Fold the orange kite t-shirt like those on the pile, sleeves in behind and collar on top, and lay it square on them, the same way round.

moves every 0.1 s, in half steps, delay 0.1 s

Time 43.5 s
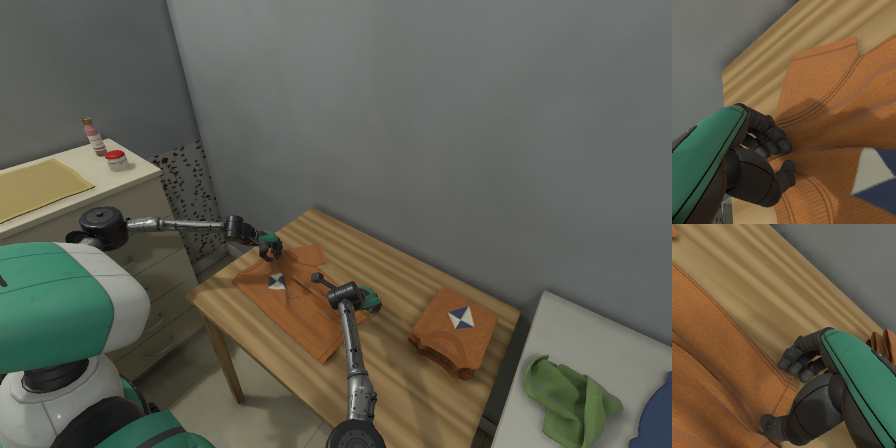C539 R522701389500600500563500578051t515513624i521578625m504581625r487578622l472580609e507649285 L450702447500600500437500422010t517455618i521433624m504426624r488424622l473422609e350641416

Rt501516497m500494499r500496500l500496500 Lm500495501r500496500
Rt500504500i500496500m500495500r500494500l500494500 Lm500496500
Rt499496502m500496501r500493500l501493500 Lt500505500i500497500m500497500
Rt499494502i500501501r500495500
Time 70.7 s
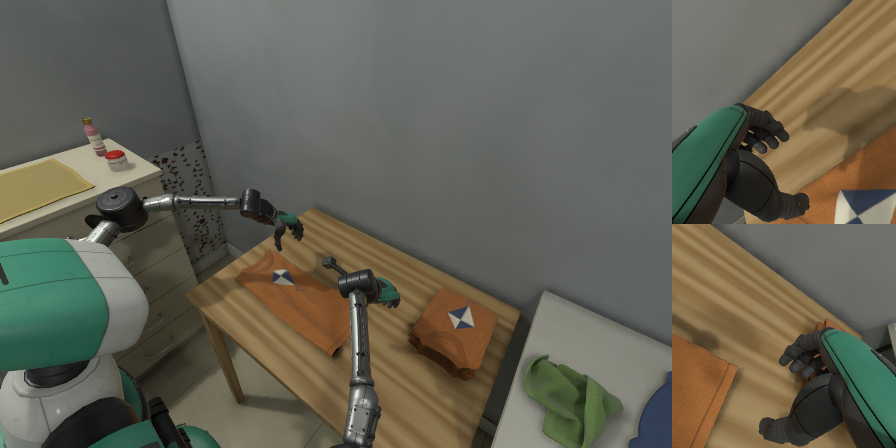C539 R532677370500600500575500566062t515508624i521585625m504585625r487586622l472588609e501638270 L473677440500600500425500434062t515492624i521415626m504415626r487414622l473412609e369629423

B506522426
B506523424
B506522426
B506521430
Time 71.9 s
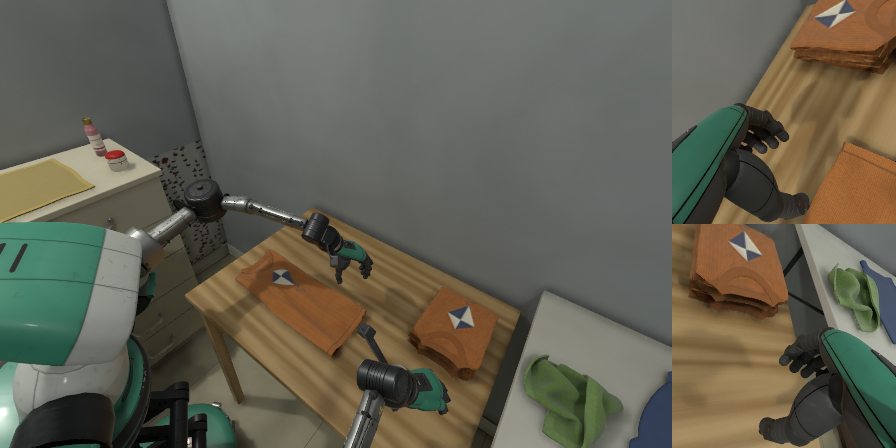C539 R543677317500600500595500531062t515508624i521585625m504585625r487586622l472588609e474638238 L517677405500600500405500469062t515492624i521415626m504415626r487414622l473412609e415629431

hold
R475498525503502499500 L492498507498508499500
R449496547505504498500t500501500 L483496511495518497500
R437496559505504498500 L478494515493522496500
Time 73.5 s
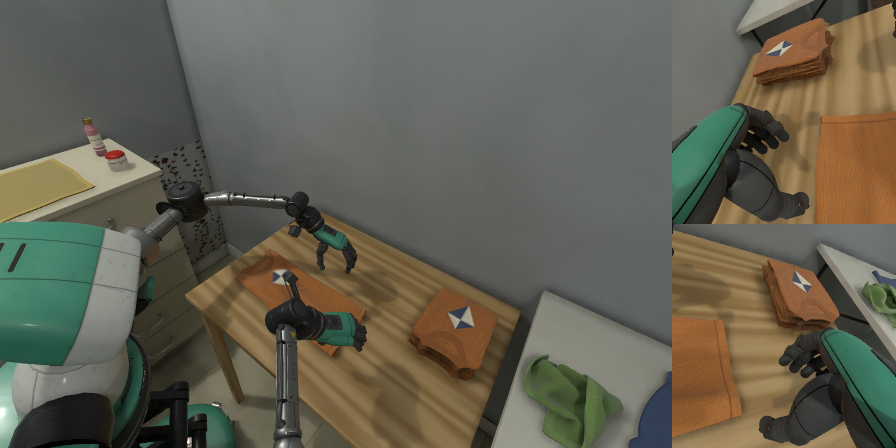C539 R504676355504599515598492521060t515509624i521584625m504585625r487586622l472587609e479637256 L504676413503599485402506521061t515491624i521415626m504415626r487415622l473413609e397637442

R457500540505504498500 L483500511495522497500
R458500538504510500500 L483500509496520500500
R458500538502516501500 L484502507498518499500
R460502539500518500500e499490564 L484504507500518500500
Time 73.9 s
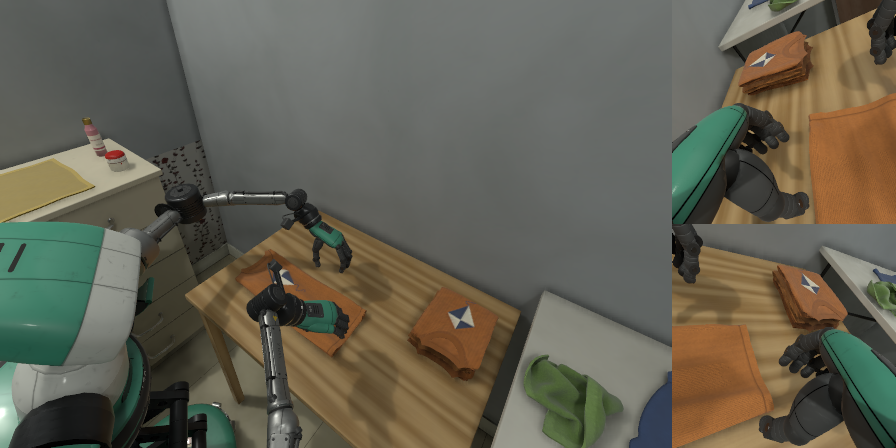C539 R494676365506598518599491513060t515509624i521584625m504584625r487586622l472587609e480638268 L500676415502598481408509537061t515491624i521416626m504415626r487415622l473413609e395640442

R460504539500518500500 L483504506500518500500
R461506538500518500500 L484504505500518500500
R462510536500518500500 L485508506500518500500e500500500
R463510537500518500500 L485508506500518500500
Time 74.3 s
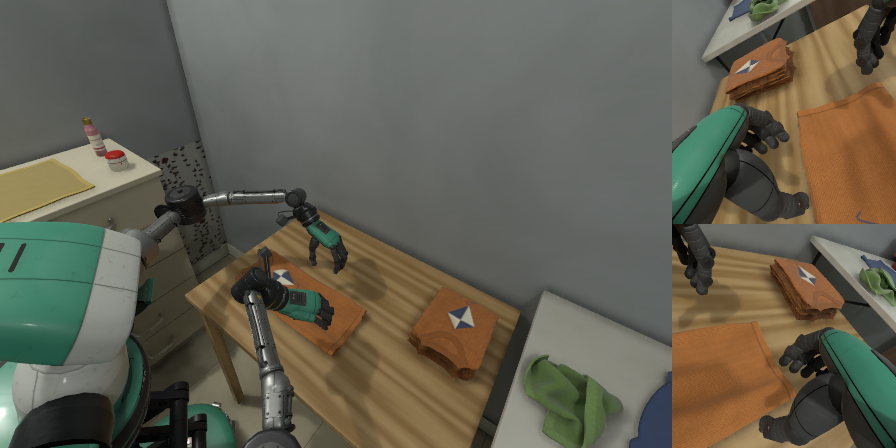C539 R486678373509598518600491500060t515509624i521584625m504584625r487586622l472587609e478637282 L497678416499598481414509550061t515491624i521416626m504415626r487415622l473413609e394641443

R463510537500518500500 L485510506500518500500
R464512535500518500500e482490561 L484512507500518500500
R465514533498518499500e478480561 L485514506500518500500
R466514532498518499500e475486557 L484516505500518500500
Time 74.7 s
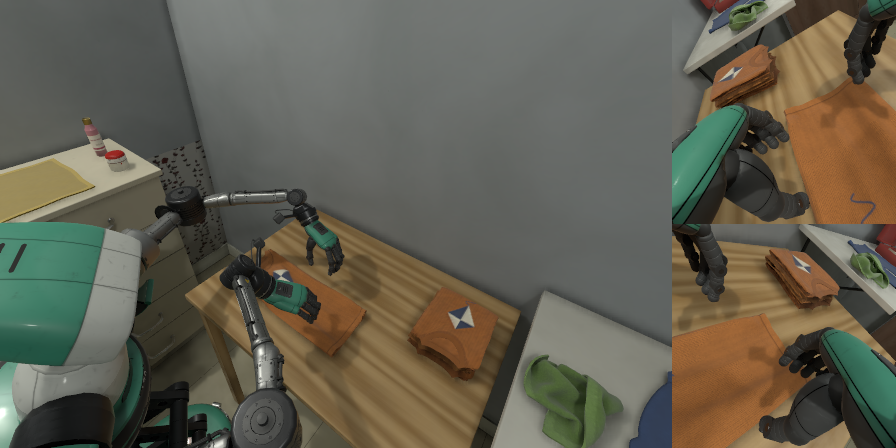C539 R479680380511598516599491488060t515509624i521584625m504584625r487586622l472587609e476637292 L494680417497598481420509559061t515491624i521416626m504415626r487415622l473413609e394642443

R466514532500518500500 L486514504500518500500
R469516531500518500500 L485514503500518500500
R470518529500518500500 L485518503500518500500
R473518528500518500500 L486518504500518500500
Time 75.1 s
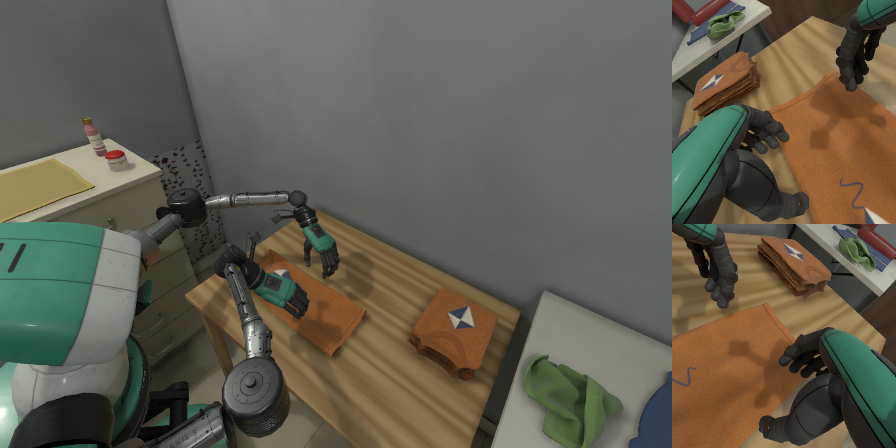C539 R472684387513598514596491473060t515509624i521584625m504584625r487586622l472587609e468637307 L490684418494598481430509571061t515491624i521416626m504415626r487415622l473413609e395644442

R473518528500518500500 L486518504500518500500
R474518527502518501500 L487520502500518500500
R476518523500516500500 L488518500500518500500
R486512513500510500500 L493510501
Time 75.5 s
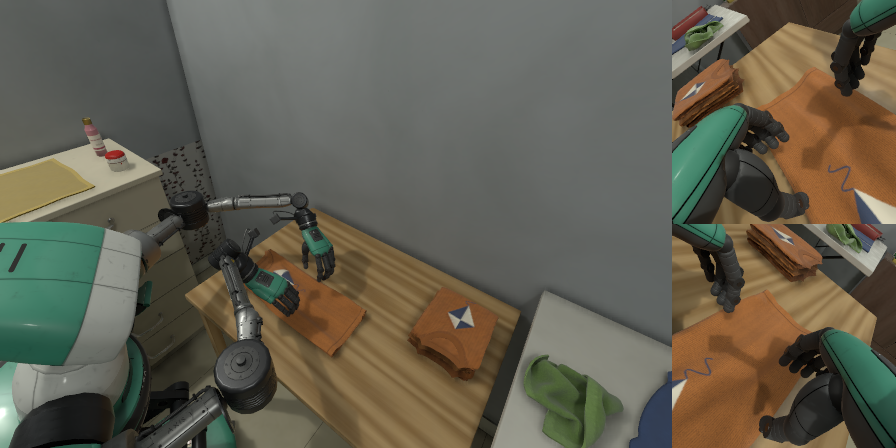C539 R467688392514598513592491462060t515509624i521584625m504584625r487586622l472587609e463640314 L487688419492598482439509579061t515491624i521416626m504415626r487415622l473413609e396645442

hold
hold
hold
hold
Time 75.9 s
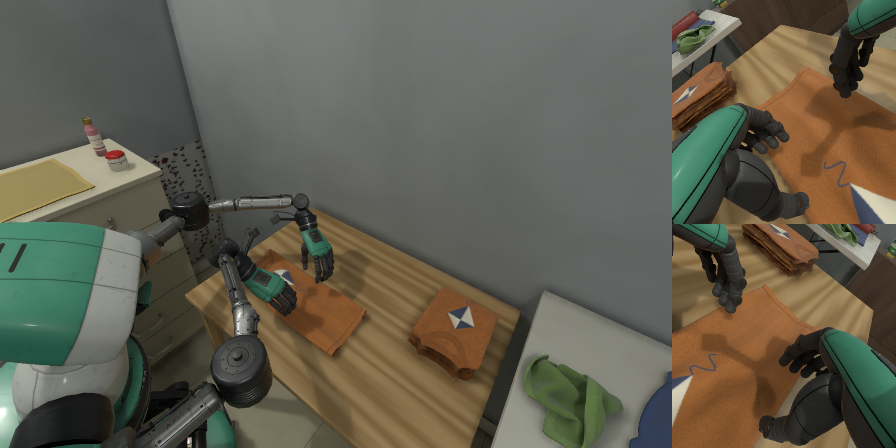C539 R466689393515598512591491459060t515509624i521584625m504584625r487586622l472587609e461641317 L487689419491598482441509580061t515491624i521416626m504415626r487415622l473413609e397646442

R500508500500502500500 L497510501502498501500
R503518499502504501500 L497520501
R503524499501504503500 L499524502503496502500m500501500
R503522499501504503500 L501522503503494502500e495498502
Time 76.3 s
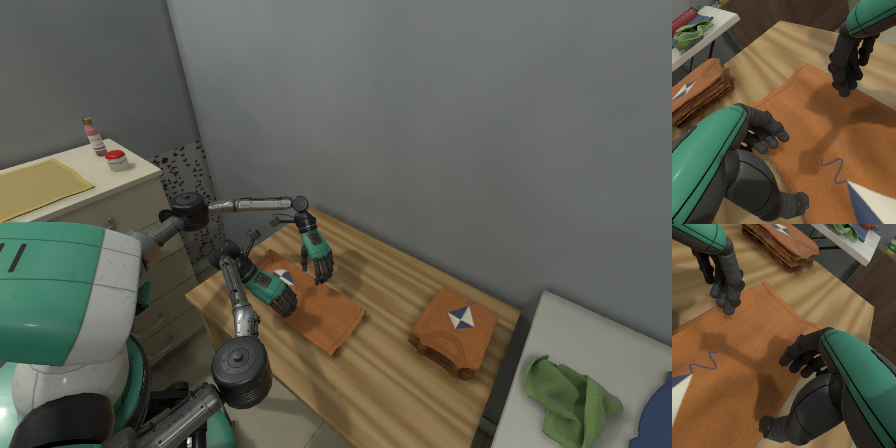C539 R466691393514598512590492457060t515509624i521584625m504584625r487586622l472587609e460642317 L486691419491598483440508580061t515491624i521416626m504415626r487415622l473413609e396646442

R501520498502504501500e499504502 L499520502
R501518498502504501500 L497516501502496501500
R500514500501504503500 L498516499502494501500
R500514500501506503500 L500514500
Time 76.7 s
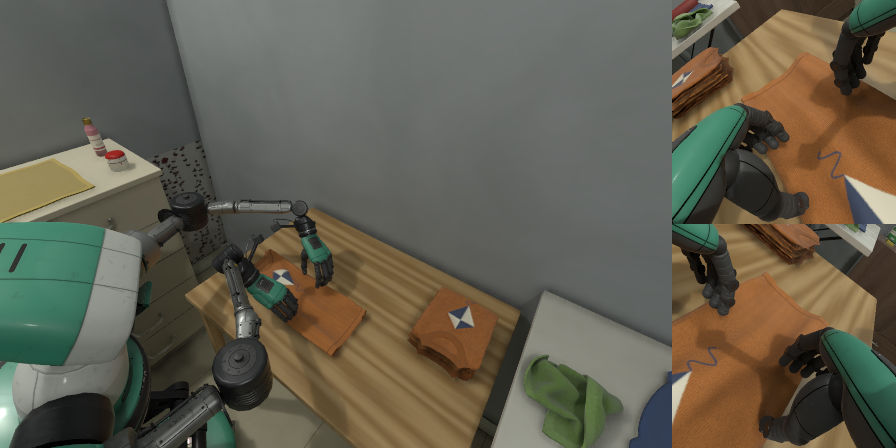C539 R467696393513598513589494455060t515509624i521584625m504584625r487586622l472587609e460644317 L486696420490598485437506578060t515491624i521416626m504416626r487415622l473413609e396646442

R500512500 L500512500500498500500
R500512500 L500512500
R500510500 L498510499
R500508500 L500508500
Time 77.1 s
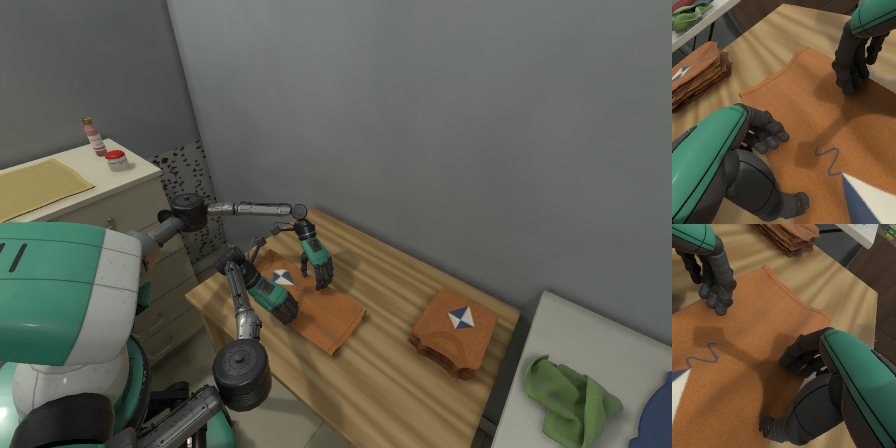C539 R467699393513598513588495453060t515509624i521584625m504584625r487586622l472587609e460645318 L486699420490598485436506577060t515491624i521416626m504416626r487415622l473413609e395647442

R500506500 L500506500
R498506499 L501506498
hold
Rt499500500
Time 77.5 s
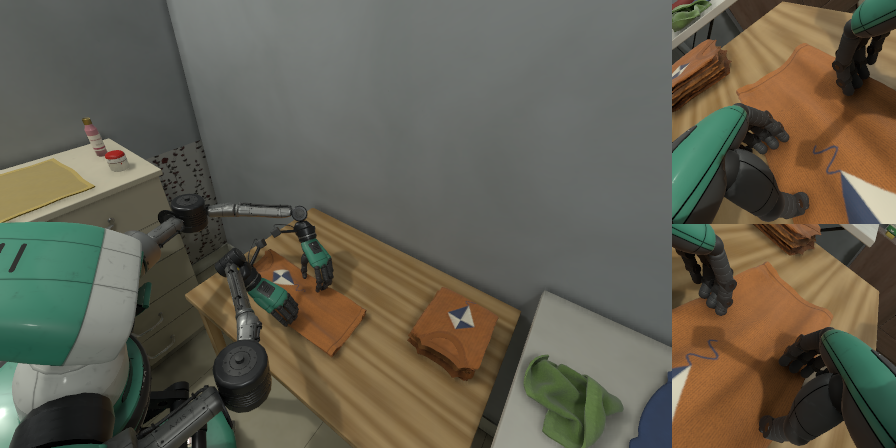C539 R467700393513598513588495453060t516510624i521584625m504584625r487586622l472587609e460646318 L486700419490598485436506577060t515491624i521416626m504416626r487415622l473413609e395648442

Rt499499500
hold
L500500500
R500502500 L500502500
R500504500t499499500 L500504500
R500504500 L498504499
R500504500t499500500r500497500l500498500 Lt500498500i500501500m500501500r500501500l500501500
Rt500505500i500497500m500499500r500493500l500494500 L500502500t500494500i500502500m500502500r500506500l500506500
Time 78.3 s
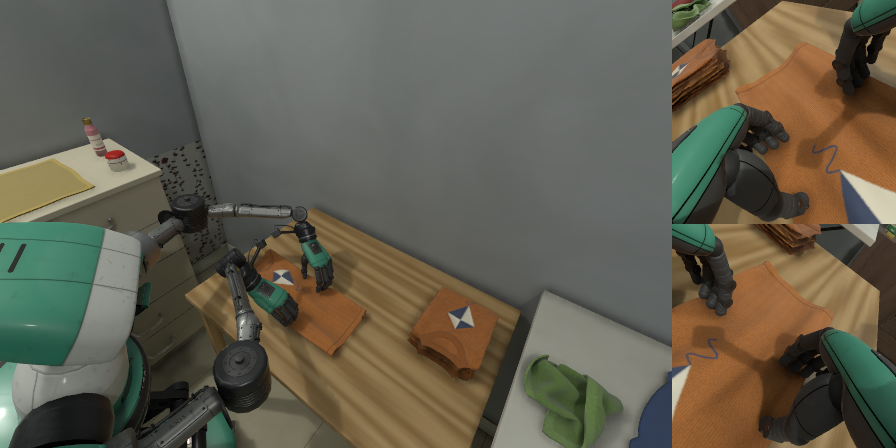C539 R467700393513598513588495453060t516509624i521584625m504584625r487586622l472587609e460647318 L486701419490598485436506577060t515491624i521416626m504416626r487415622l473413609e395648442

Rt500512500i500494500m500497500 Lt501487499i500506499m500504499
Rt501520497i500490499m500494499 L500502500t501478497i499511499m500507498r500505500l500505500
Rt501526496i499487499m500491499r500497500l500497500 Lt501478497i499512499m500508499r500505500l500504500
Rt500517497m500491499r500494500l500495500 Lt500488498m500507499r500507500l500506500
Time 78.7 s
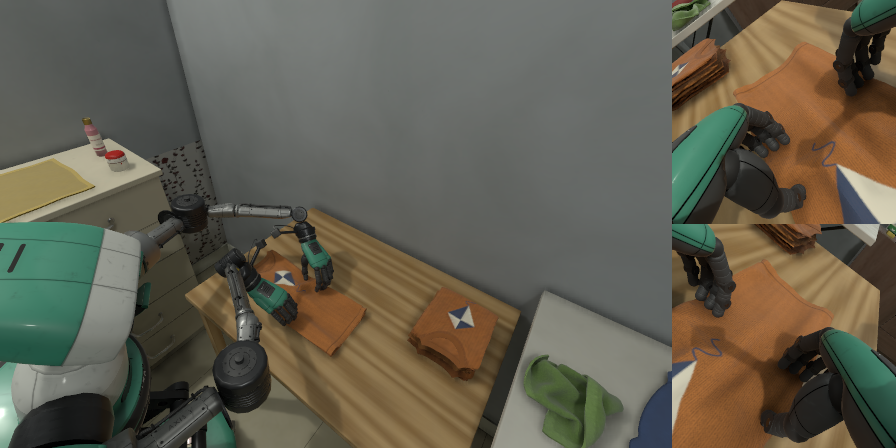C539 R466701393513598513588495453040t516523623i521576625m504581625r487579622l472581609e460647318 L486701419490598485436506577037t516475623i521424625m504421624r487421622l473420610e395648442

R500502500499500497500t500506499r500494500l500494500 Lt500497500i500504500m500505500r500507500l500506500
Rt499496501i500501500m500497500r500497500l500497500 L500500500498500499500t500505501i500499500m500502500r500503500l500503500
Rt499489503i501504501m500500501r500501500l500501500 Lt499510502i501497501m500499501r500499500l500499500
Rt499484503i501508501m500503501r500505500l500505500 Lt499515502i501493501m500496501r500494500l500495500
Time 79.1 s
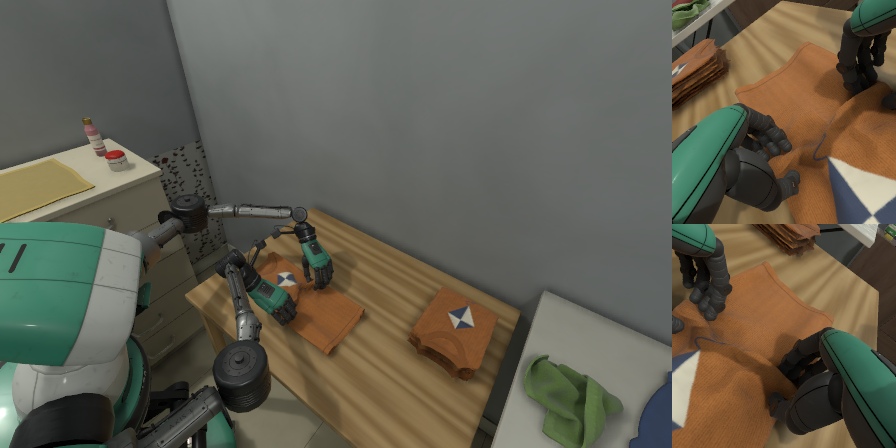C539 R467701393514598512588493453025t516532622i520570624m504575624r487573622l472575609e460647318 L486701419491598484436506577027t516470623i520429625m504427624r487428622l473426610e395648442

Rt499487502i501504501m500501501r500502500l500502500 Lt499511502i500497501m500498501r500497500l500497500
Rt499488501i500503500m500502501r500502500l500501500 Lt499510501i500498500m500499500r500498500l500498500
Ri500499500m500499501r500499500l500499500 Lt499505501i500501500m500501500r500501500l500501500
R499504502498500499500t498493501l500499500 L499502502498500499500t500504500
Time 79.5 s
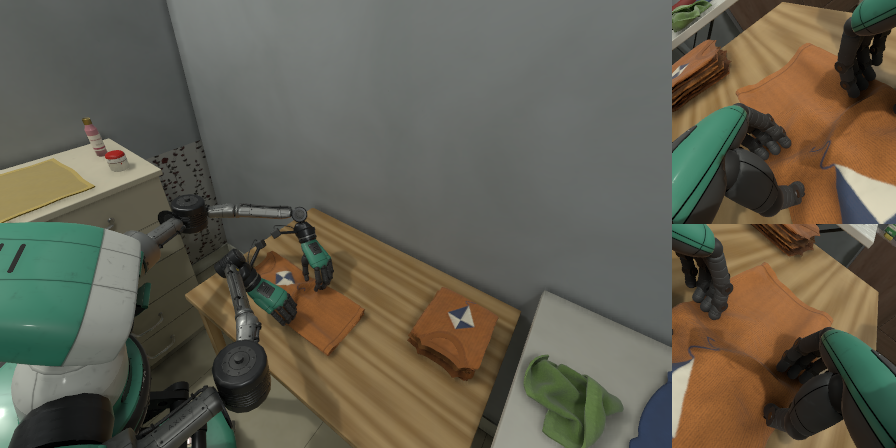C539 R467700393514598512588494453041t516520624i521576625m504576625r487576622l472578609e460647318 L486701419491598484436506577042t515481624i521425626m504424625r487424622l472422610e395648442

Rt499498500i500498500m500498500r500498500l500498500 Lt500499500i500502500m500502500r500502500
Rt499506500i500498500r500494500l500494500 Lt500494499i500503499m500501500r500506500l500506500
Rt500513498i500494499m500497499 Lt501487498i500506499m500502499
Rt501521495i500490498m500495498l500496500 Lt501479495i500510498m500505499
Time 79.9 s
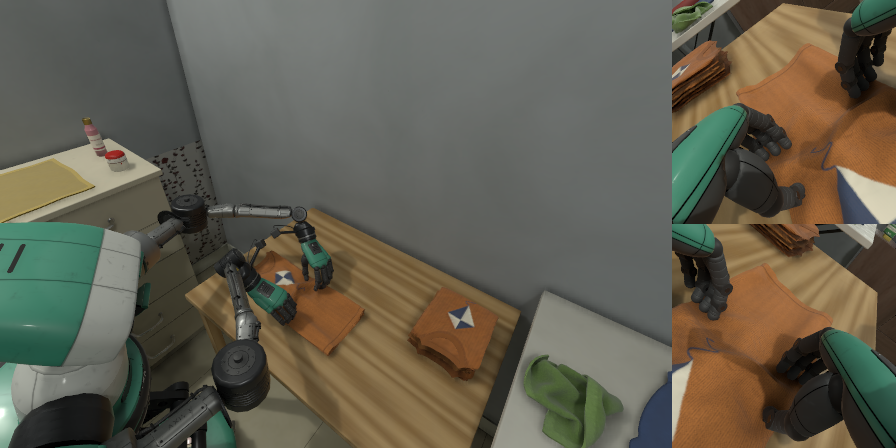C539 R467700393514598512588493453038t516521624i521573625m504574625r487572622l472574609e459647318 L486701420491598484436507577037t515479624i521428625m504426625r487428622l472426610e395648442

R501504498499500497500t502525492i499487497m500492498r500497500l500497500 L500502500498500499500t502474492i499513497m500507498r500503500l500502500
Rt501516495r500496500l500496500 Lt501481494i499511498m500507499r500503500l500503500
Rt500505499i500496499m500495500r500495500l500496500 Lt501493498i500506499m500505499r500505500l500505500
Rt499497502i500499500r500496500l500496500 Lt499502502i500502500m500503500r500505500l500505500
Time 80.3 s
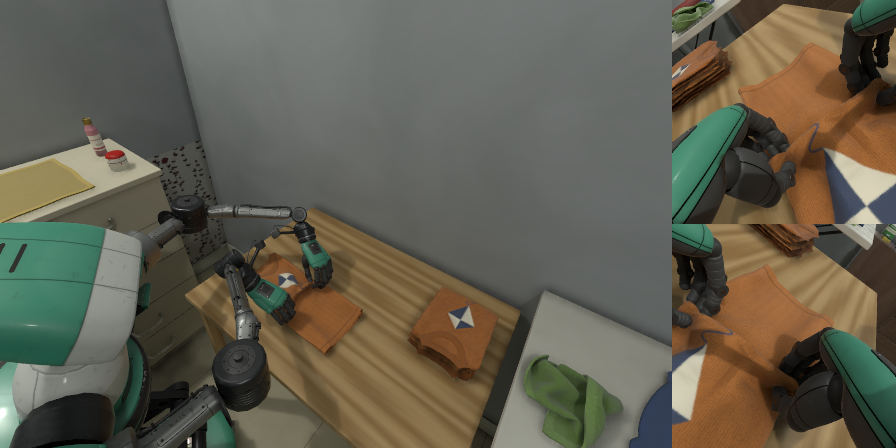C539 R467701393515598512588492453007t517543619i520562623m504567623r487568622l472569609e459647319 L486701420492598483436508577005t517456618i520438623m504433624r487432622l472430610e395649442

R500502500t499496503i500500501m500498501r500497500l500497500 Lt499504502i500501500r500504500l500504500
Rt499494503i500501501m500499501r500499500l500499500 Lt499507503i500499501m500501501r500501500l500501500
R498502499498500499500t499490503i500504501m500501501r500502500l500502500 L500500500498500499500t499511503i500496501m500499501r500497500l500498500
Rt499488502i500505501m500502501r500504500l501504500 Lt499514504i501494502m500498502r500495500l500496500
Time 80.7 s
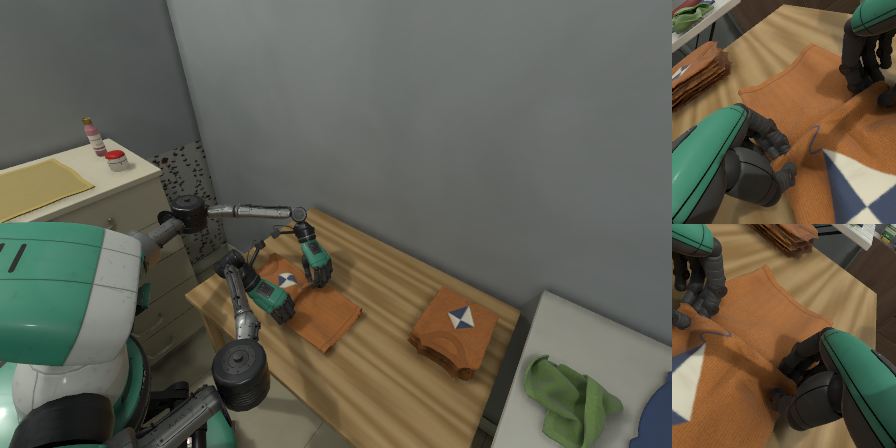C539 R467701393516598512588492453011t516538622i521563624m504566624r487564622l472566609e459647319 L486701420492598483436508577009t516460621i520439624m504434624r487436622l472434610e395649442

R499502502t499489502m500502501 Lm500498501l500496500
Rt498490502m500502501l500502500 Lt500508502i500497501
Rt498491502 Lt500506501
R500504500t498492501m500502501 Lt500505501
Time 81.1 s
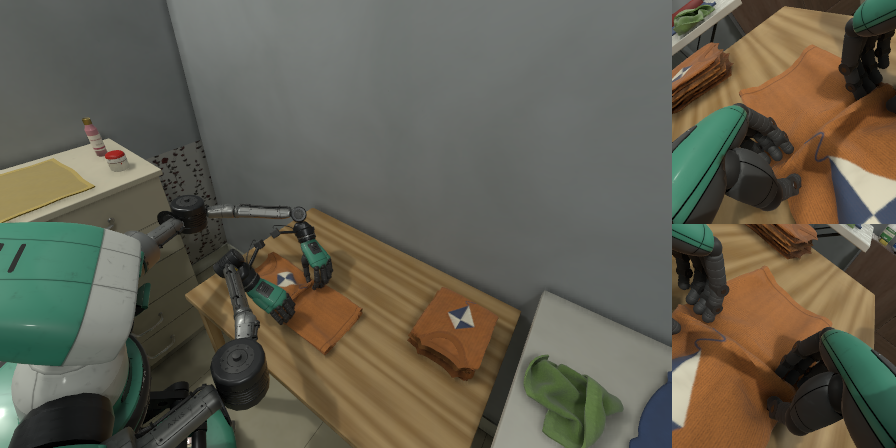C539 R467700393516598511588491453024t516528624i521567625m504567625r487568622l472570609e459646319 L486701419492598482436509576026t515473624i521433626m504433625r487431622l472430610e395649442

Rt498492501
L500502500502500501500t499504500
Rt498493501 L500504500505500503500t499504500
Rt499500500m499500500r500496500l500496500 L500504500505500503500t499500500i500501500m500501500r500502500l500501500
Rt500510498i500495499m500497499r500495500l500495500 Lr500503500l500503500
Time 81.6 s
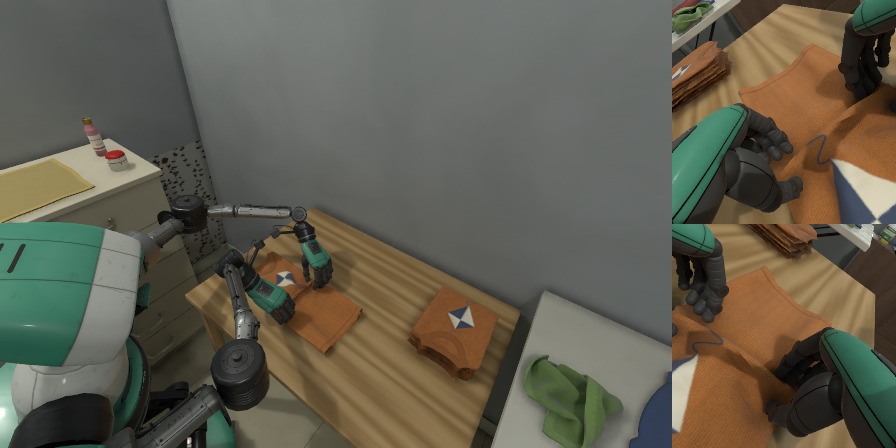C539 R467700393516598511588491453026t515526624i521567625m504568625r487568622l472570609e459646319 L486701419491598484436506577027t515475624i521433626m504432625r487432622l472430610e395648442

Rt502522493i500490497m500494498 Lt500490498i500506498m500503499r500507500l500506500
Rt503532487i500484495m501491497 Lt502480494i500511497m500505498l500506499
Rt503526488i500486495m500491497r500498500l500498500 Lt503471489i500516495m500508497
R500502500499500497500t502518492m500493498r500497500l500497500 Lt503475489i500513495m501508497r500502500l500503500
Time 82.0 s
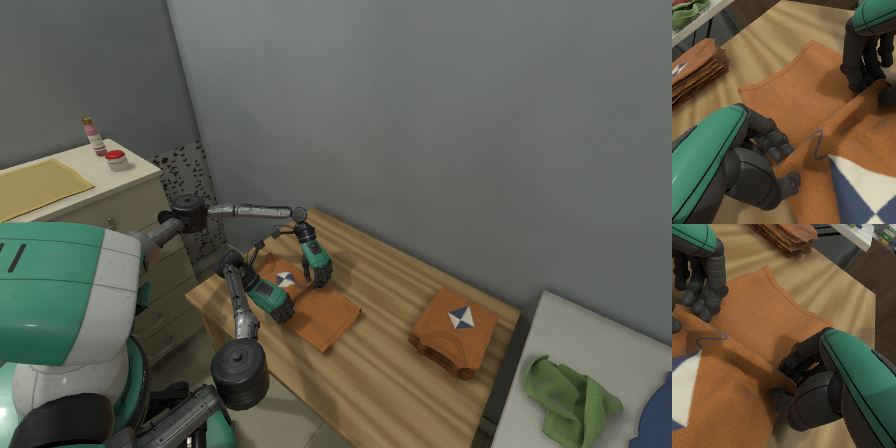C539 R467701393516598511588491453003t517544619i521561623m504563623r487563622l472566609e459647319 L486701420491598485436506577008t516461621i521441623m504436624r487438622l472436609e395648442

Rt502518492i499486496m500493499r500497500l500497500 Lt502480491i499512496m501507498r500502500l500502500
Rm501493499r500497500l500497500 Lt502482492r500503500l500502500
Rt502519491i499484495m501492498r500497500l500497500 L500502500498500499500t502480490i499515495m500507498r500503500l501503500
Rt502518492m500492498r500497500l500496500 Lt502481491m500508498r500504500l501503500
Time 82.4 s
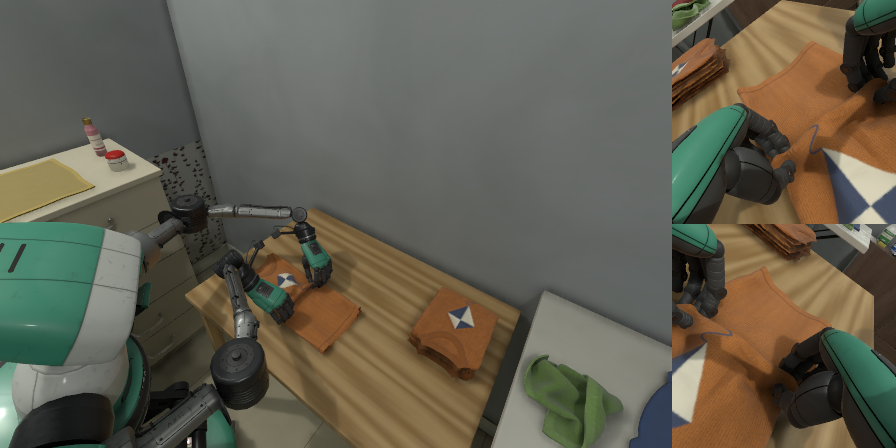C539 R467701393517598510588489453001t517544620i521561624m504561624r487560622l472562609e458647319 L486701420491598485436506577001t516456620i520441624m505439624r487440622l472438609e395648442

R497502501500500500500t502519491i500484494r500497500 Ll500503500
Rm500492497 L500500500498500499500m500508498l500503500
Rt502521489i499481493m501491497r500498500l501498500 Lt502478489i499517493m500509497r500502500
R500502500498500499500t502522488
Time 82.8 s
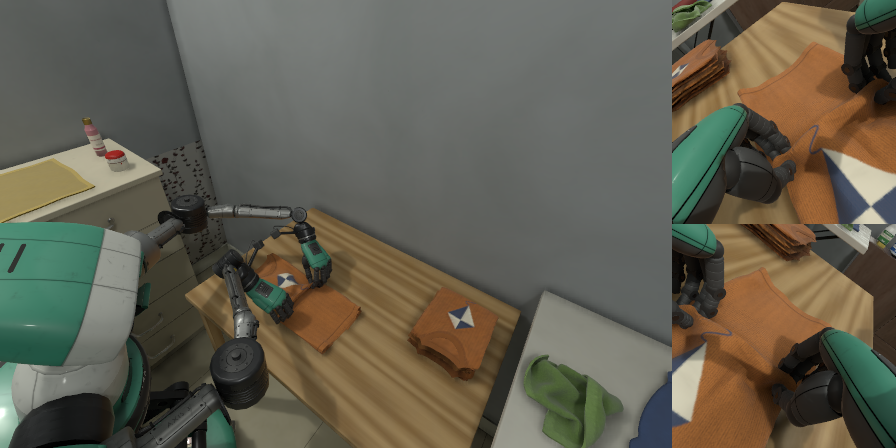C539 R467701393518598510587489453001t518544620i522561625m504560624r487557622l472558609e458647319 L486701419492598483436507577000t517456621i521441624m504440625r487444622l472443609e395649442

Rm500491497 Lt503477488i499519493m501509496r500502500l500501500
R499504502t502523488i499480493m500490497r500499500 L499502502498500499500t503476488m501510496l500501500
Ri499480492m500490496r500499500l500499500 Lt503476487
Rt502524487r500498500 Lt502475487i498520492m500510496r500502499l500502500
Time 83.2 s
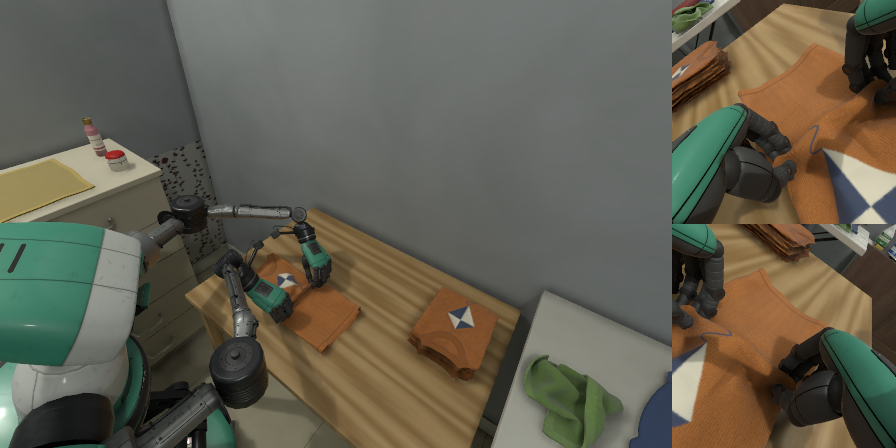C539 R467701393518598509587488453001t517544621i521561625m504559625r487555622l473557609e458646320 L486701419492598483436508577000t517457621i522442625m505441625r487446622l472444609e395649442

Rt502525487i499479492m501490496l500499500 Lm500511496
R499504502501500498500
Lt504474486i501521491r500501500l500501500
Rt501526486m500489495r500499500l500499500 Lt504473486r500502500
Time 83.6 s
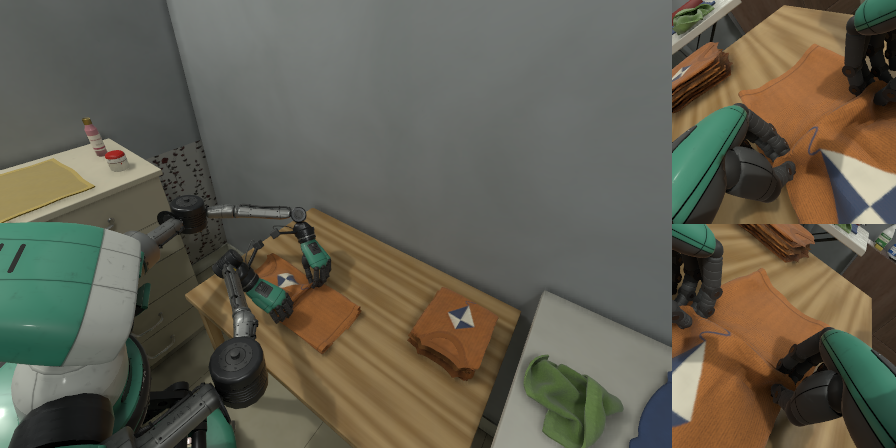C539 R467701393519598509587487453001t519544621i524560626m505559625r487554622l473556609e458646320 L486701419492598482436509576000t515457621i518442625m504442625r487447621l472446609e395649442

Ll500501500
Lm501511495
Rm500489496
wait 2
R498500499r500499499l500499500 L502498501
R498494499i496479491m501489495 L501494503
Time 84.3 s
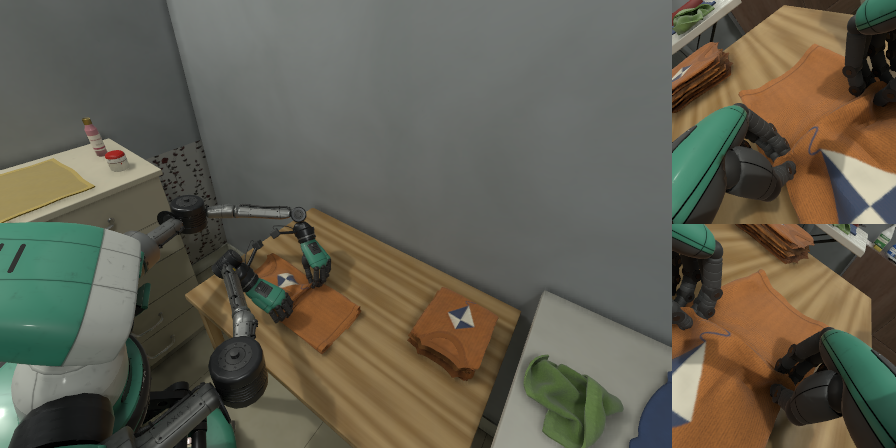C539 R467700393519598509587487453001t519544621i524560626m504558625r487553622l473555609e458646320 L486701419492598482436509576000t516456622i519442626m505442625r487449621l472447609e395649442

R498488499t501527486r500499500 L501488503
R498482499i495479491 L502480501
R498478499 L501474498
R501474498 L499472497
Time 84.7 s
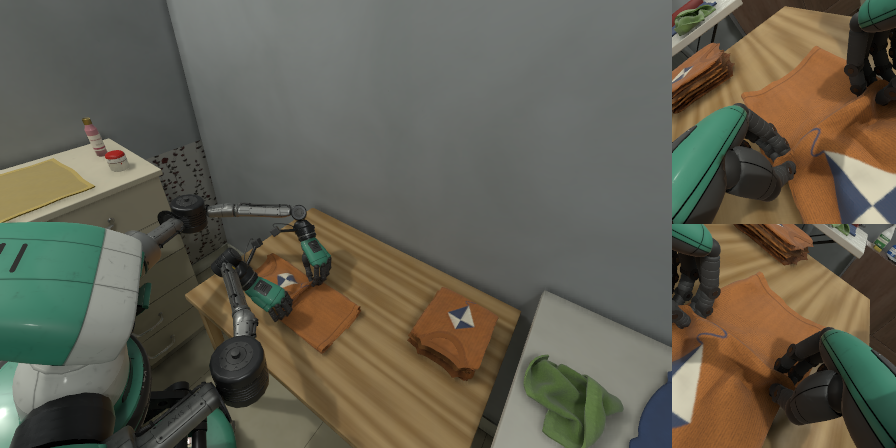C539 R466698393519598510587488453000t519544622i524560626m505558625r487552622l473554609e458646320 L487699420492598483436508576000t516456622i519442626m505442625r487449621l472447609e395648442

R501470498i499477491m500489495 L498468499
R500464500 L500466500
R500462500 L500462500e502482501
R498462499t501528485m501488495r500499500l500499500e500472500 L498460499
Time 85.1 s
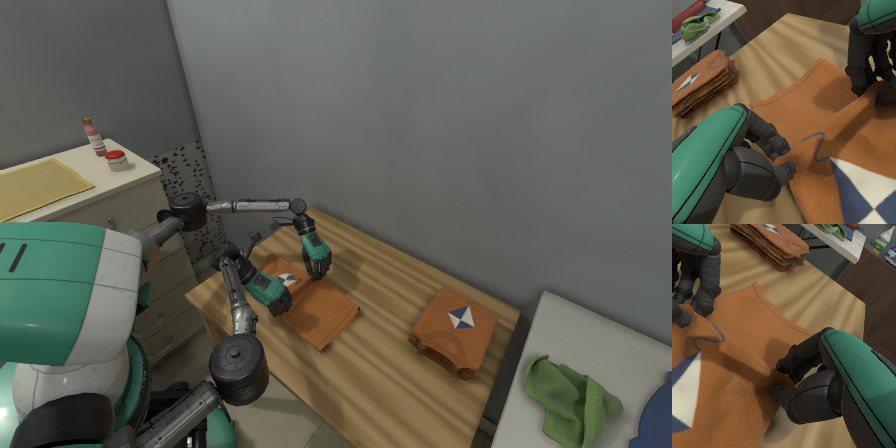C539 R466692393519598510587488453000t519544622i525560626m504558626r487552622l473554609e459643319 L487692420492598483436509576000t516456622i519442626m505442625r487449621l472447609e394647442

R498460499e498464499 L499458502
R500458500e497464501 L499458502
R500458500e497462496 L498458499
R500460500499498502500m500487494e497464496 L499460497
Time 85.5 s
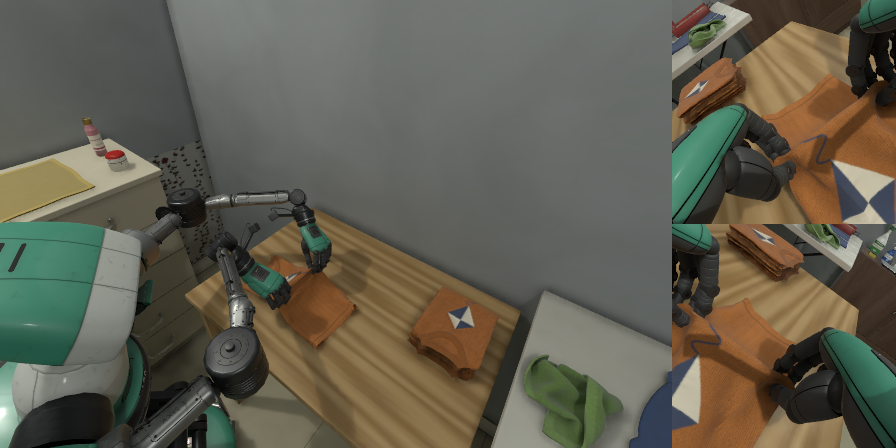C539 R466683393519598510587488453000t520544622i526560626m505558626r487551622l472553609e458636319 L487684420492598482436509576000t516456622i519442626m505442625r487449621l472447609e395643443

R500458500e496470500 L500458500
R498462499e495474502 L500462500
R498466499r500499500l500499500e495470497 L500466500
R498472499 L498472499
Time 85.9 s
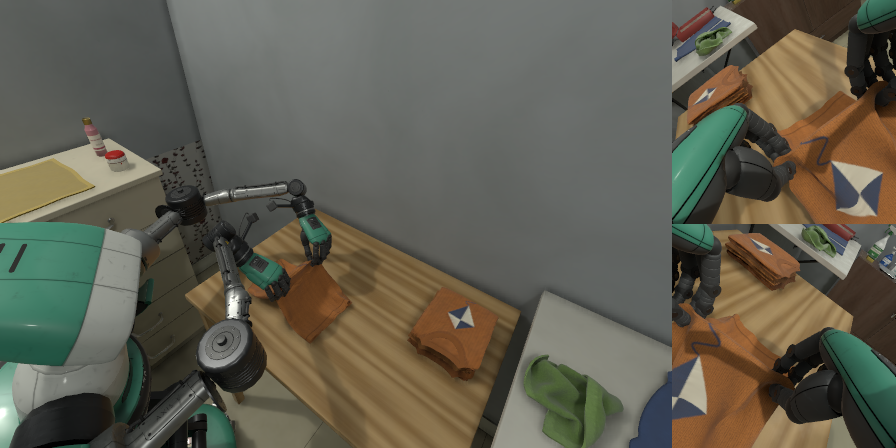C539 R466674393518598510588488453000t520543622i526560626m504557626r487551622l473553609e457628319 L487674420492598482436509576000t516456622i519442626m505442625r487449621l472447609e395640442

R500482500 L498482499
hold
hold
hold
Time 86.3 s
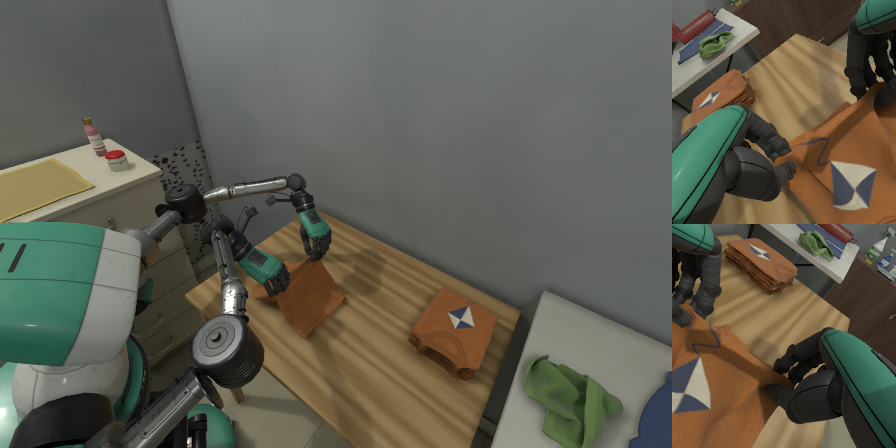C539 R466671393518598510588488453000t520543622i526560626m504557626r487550622l472552609e457626318 L486671420492598482436509576000t516456622i519442626m505442625r487449621l472447609e395639442

hold
hold
L501498498
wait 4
L498500499
hold
hold
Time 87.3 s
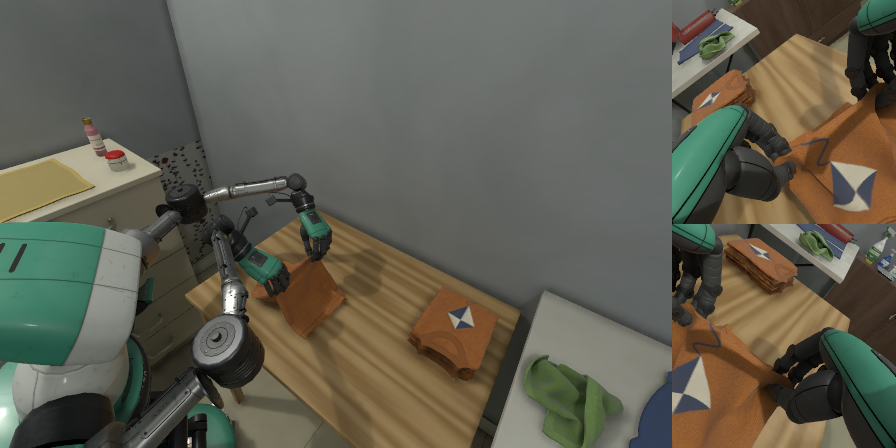C539 R466671393518598510588488453000t520543622i526560626m504557626r487550622l472552609e457626319 L487671420492598482436509576000t516456622i519442626m505442625r487449621l472447609e396639442

hold
R498484499e496484500 L500482500
R498468499e492470498 L500466500
R501460498e489458496 L498458499
R501462498e486458497 L498462499e504492497
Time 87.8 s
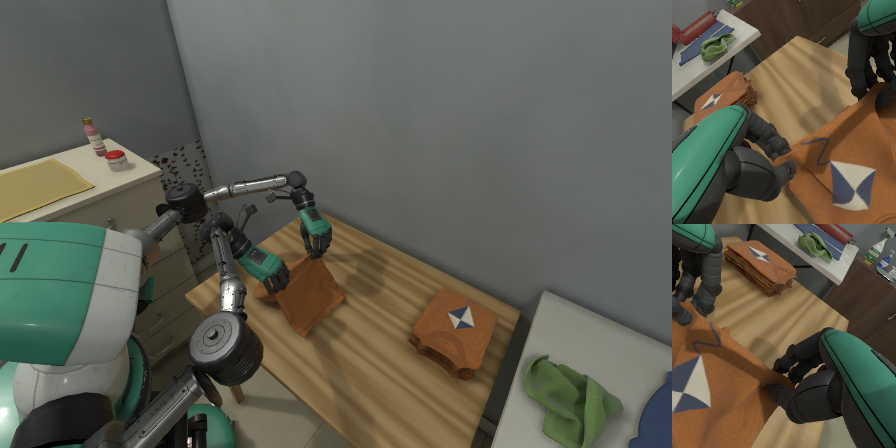C539 R466667393518598510588488454000t520543622i526560626m504557626r487550622l472552609e455621318 L487667420492598482436509576000t516456622i519442626m505442625r487449621l472447609e396638442

R500462500e483458497 L498462499i501522491e504486497
R498464499e484462496 L498466499
R498464499e480460498 L500464500
R498466499 L501466498t505473485l500501500
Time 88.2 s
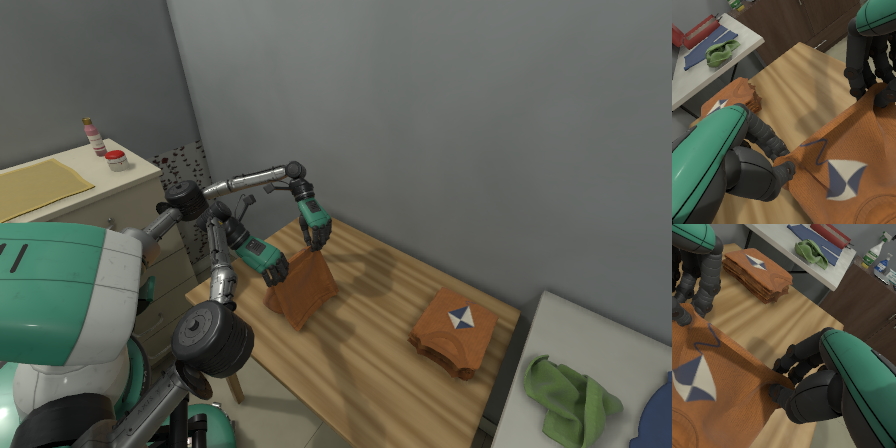C539 R466659393518598510588488453000t520543622i526560626m504557626r487550622l472552609e452612317 L487659420492598482436509576000t515457622i516442626m504443625r487449621l472447609e397635441

R500466500 L499466497
R500468500 L500468500
R501470498e487478499 L500470500
R499468497e482470495 L498468499
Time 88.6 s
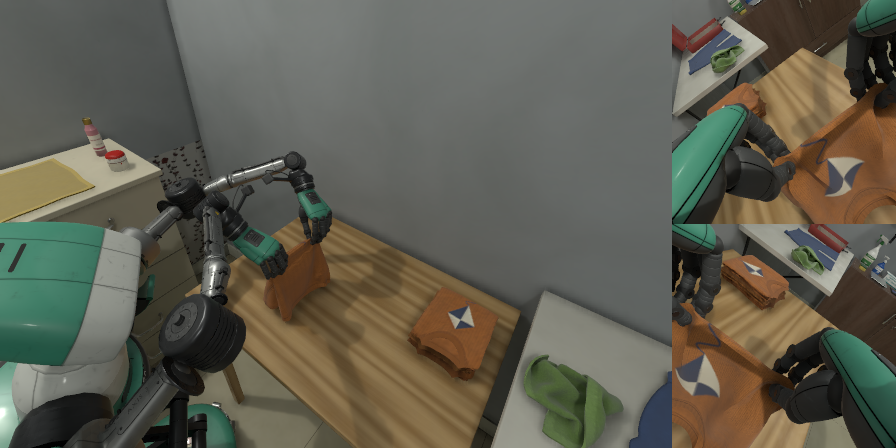C539 R466653393518598510588488453000t520543622i526560626m504557626r487550622l472552609e451610317 L487653420492598482436509576000t515457622i516442626m504443625r487449621l472448609e399633441

R499466497e484474496 L497466496
R500468496500498500500 L499466497500498500500
R501470494 L499470497
R501472494500496500500 L499474497500496500500
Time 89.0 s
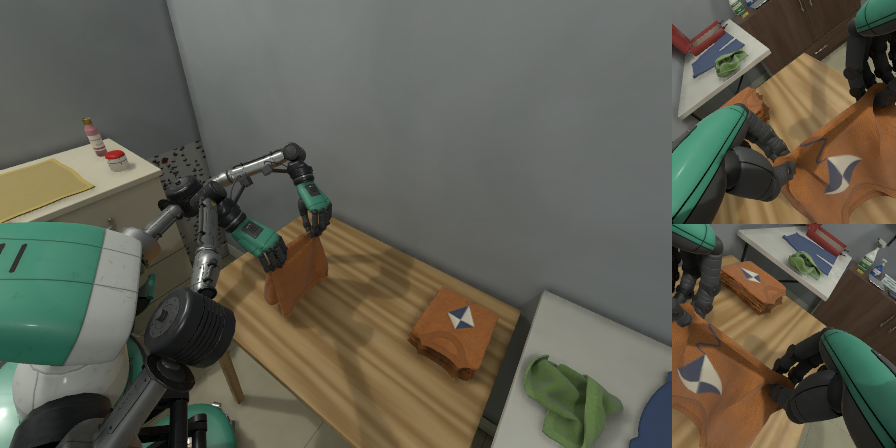C539 R466646392518598510588488454000t520543622i526560626m504557626r487550622l472552609e448605315 L487646419492598482435509576000t515457622i516442626m504443625r487449621l472448609e400631440

R503478495 L498478495
R504482493500496500500 L498480495500496500500
R504486489500494500500 L498486492500494500500
R504488484501492498500e506480476 L499490490500494500500
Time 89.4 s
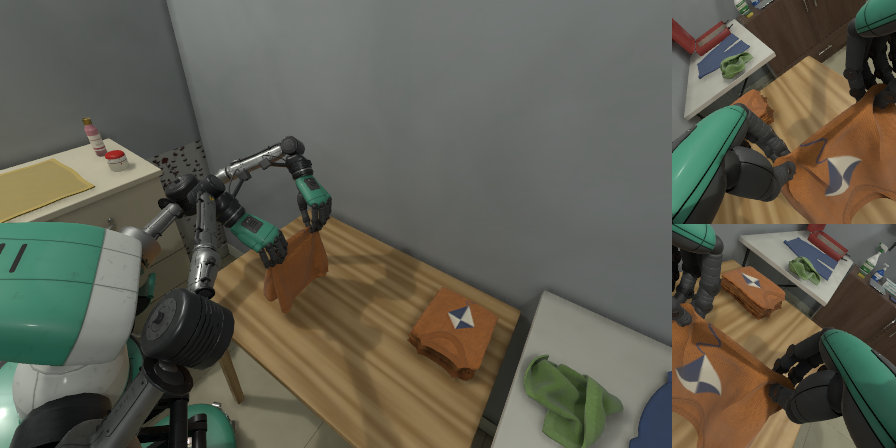C539 R467641391518598510589488457000t520543622i526560626m504557626r487550622l472552609e449603313 L486641418493598482433509574000t515457622i516442626m504443625r487449621l472448609e400629439

R507490479501490498500e506472469 L496492486500490500500
R508492473500488500500t500529484e511474463 L495490484500488500500
R510492469499486502500 L494490478500486500500
R513494464499484502500 L494492474500482500500
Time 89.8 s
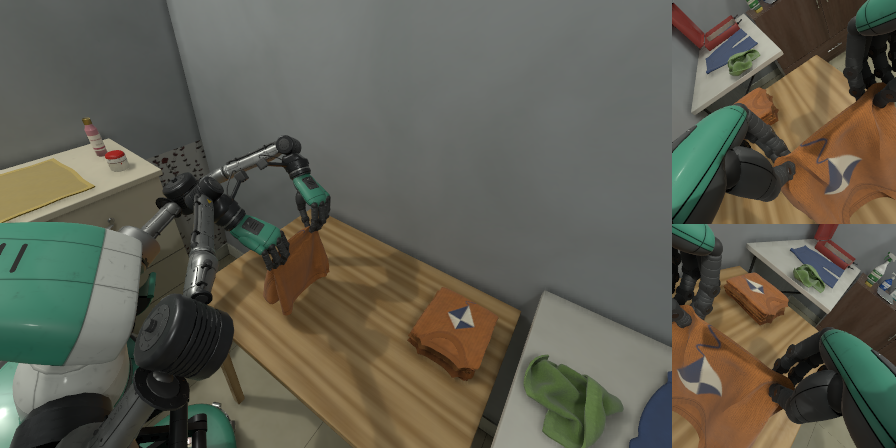C539 R469639386518598512592488464000t520543622i526560626m504557626r487550622l472552609e452598305 L486640415494598481428509569000t515457622i516442626m504443625r487449621l472448609e397629440

R515492460500482500500 L493494471500480500500
R516492459500480500500 L492494468500480500500
R517494457500478500500 L491494467500480500500
R515496456500478500500 L490496465498478499500
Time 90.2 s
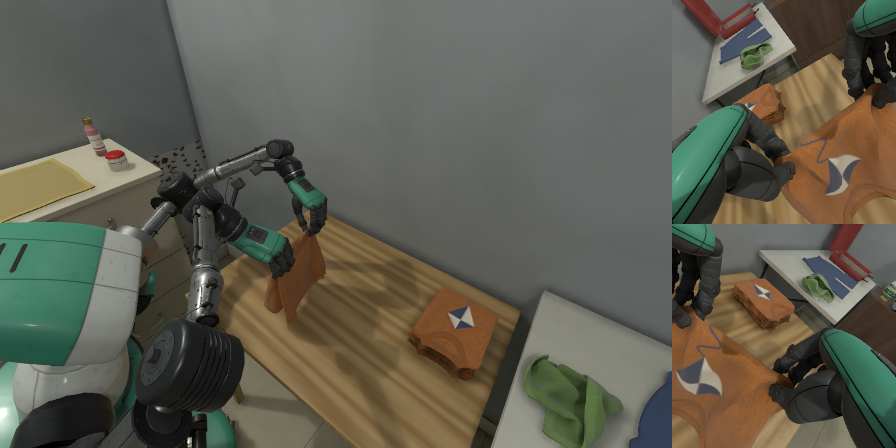C539 R472638379516598514596488475000t520543622i526560626m504557626r487550622l472552609e457596295 L485639410497598481420509559000t515457622i516442626m504443625r487449621l472448609e394629442

R515496456500478500500e522496432 L490498465498478499500
R515494456500480500500 L491496463500480500500
R514496458500480500500 L490496465499480502500t505472485
R514498458499480502500 L490498465499480502500e484490500
